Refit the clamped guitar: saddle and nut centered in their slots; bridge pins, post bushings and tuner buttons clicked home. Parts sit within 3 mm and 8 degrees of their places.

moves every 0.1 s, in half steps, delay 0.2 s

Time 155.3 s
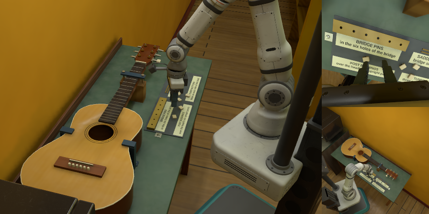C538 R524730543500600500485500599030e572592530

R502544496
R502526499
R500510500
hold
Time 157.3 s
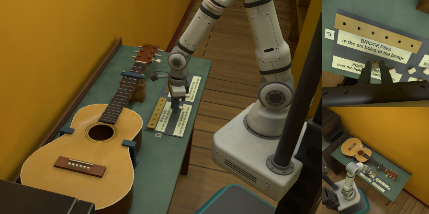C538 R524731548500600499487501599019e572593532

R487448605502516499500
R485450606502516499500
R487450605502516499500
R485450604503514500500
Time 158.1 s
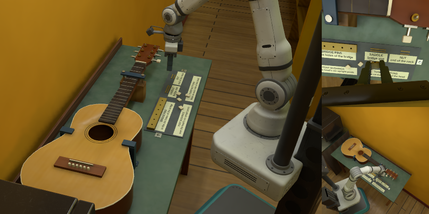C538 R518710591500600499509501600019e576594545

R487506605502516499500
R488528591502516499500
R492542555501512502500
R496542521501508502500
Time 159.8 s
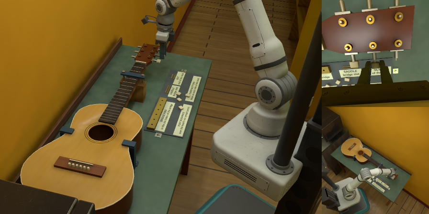C538 R511717615500600499524501597019e566605562

hold
hold
R491500502
R487500503
R482500504501500502500
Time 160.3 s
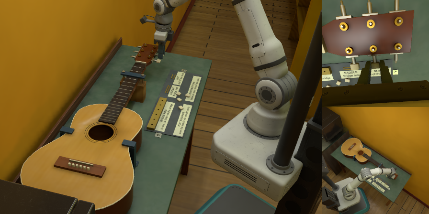C538 R510717616501600499524501597019e565605562

R481500505
R479500506
hold
R485500504
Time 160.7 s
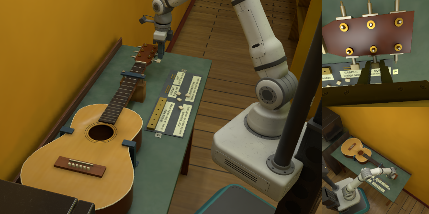C538 R510717616502600498524501597019e564606563

R490500503
R496500501
R500500500
hold
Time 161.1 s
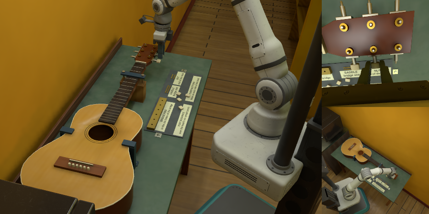C538 R510717616502600499524501597019e565605562

hold
R500500500500500500510
R500500500500500500508
hold
hold
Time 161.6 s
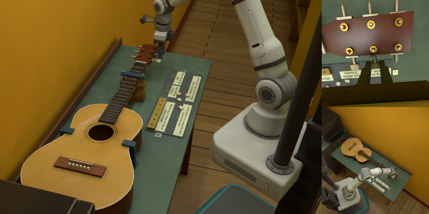C538 R510717616500600499523500597019e565605562

R503498500
R503482500
R503464495
R511454468501490502500
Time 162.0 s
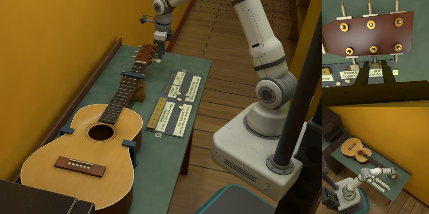C538 R510717616500600499523501597027e566605562

R521458437500480500503
R532476408500470500500
R537498396500464500500
R538522393500462500500
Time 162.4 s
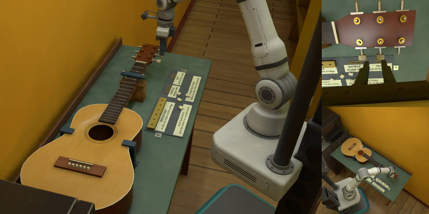C538 R513708607500600500515500599027e572598553

R536534395499462498500
R536546397499464498500
R536552400500464500500
R535556403498464501500
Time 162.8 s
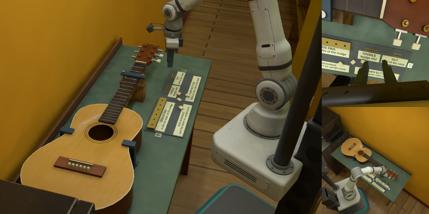C538 R521713586500600500488500599030e578593542

R534556404497464500500
R535556406499464498500
R531558411500466500500
R523560439500476500500
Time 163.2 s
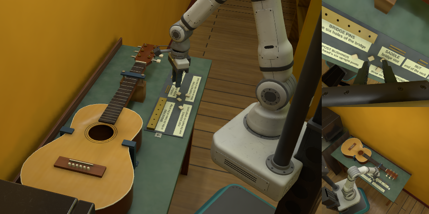C538 R528724566500600500463500593030e577592537

R511560468
R503550490
R500534497498500501500
R501516502
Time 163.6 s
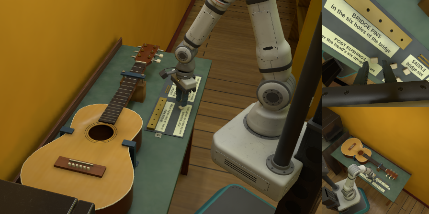C538 R532737555501600500451500587030e569595538

R501506502
R500500500500500500500
hold
R500498500500500500470
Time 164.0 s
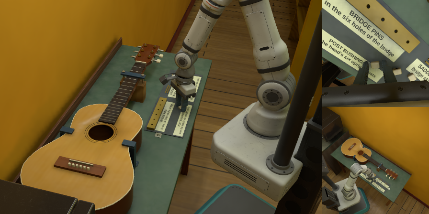C538 R532740555500600500451500587030e567596539

hold
R500500500
hold
hold
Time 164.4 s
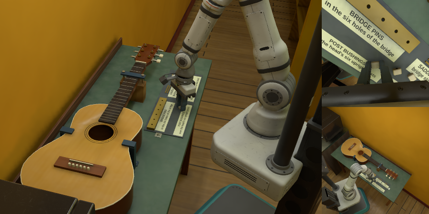C538 R532740555500600500451500587019e568596539

hold
R498482501
R494464505
R476446524500508500500
R454438545500518500500
